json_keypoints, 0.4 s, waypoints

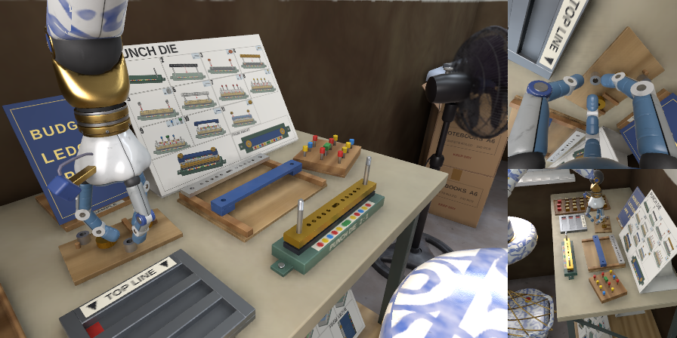R 557 172 846, -1 0 -100, 99 11 -1, 28, tips 0 -22 146, 19 11 146, -19 11 146. Base. Camera 158 301 1126, 65 -61 -44, -69 -72 -2
{"arm": {"points": [558.5, 172.4, 966.5, 533.4, 169.7, 846.8, 580.6, 175.0, 846.2], "thumb": [0.0, -21.7, 146.3], "index": [19.0, 10.9, 146.4], "middle": [-18.7, 11.1, 146.5]}, "base": [0.0, 0.0, 0.000]}

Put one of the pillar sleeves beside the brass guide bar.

{"arm": {"points": [560.8, 175.6, 962.8, 536.8, 172.8, 842.9, 584.0, 178.1, 842.8], "thumb": [0.0, -22.1, 146.3], "index": [18.9, 10.5, 146.6], "middle": [-18.7, 11.4, 146.5]}, "base": [0.1, 0.1, 0.000]}
